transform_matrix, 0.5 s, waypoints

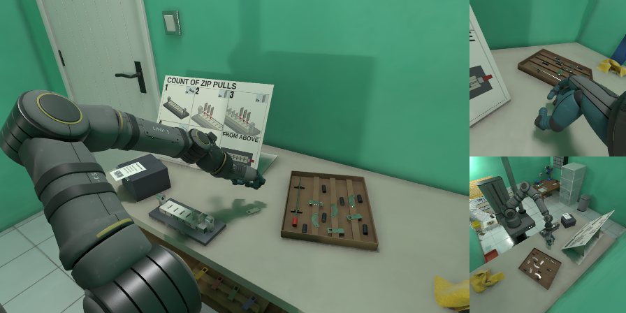R 506 157 47, 42 19 -89, 36 -93 -3, 12, tips 15 22 91, 14 57 91, 6 36 62. Base. Camera -45 -219 507, 70 53 -48, 58 -81 -5
matrix: 0.832 0.359 0.424 0.506 0.307 -0.933 0.188 0.157 0.463 -0.026 -0.886 0.047; gripper: 0.012; thumb: 0.015 0.022 0.091; index: 0.014 0.057 0.091; middle: 0.006 0.036 0.062
base: 0.000 0.000 0.000

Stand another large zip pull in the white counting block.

matrix: 0.785 -0.282 0.552 0.482 -0.228 -0.960 -0.166 0.127 0.576 0.005 -0.817 0.036; thumb: 0.014 0.022 0.091
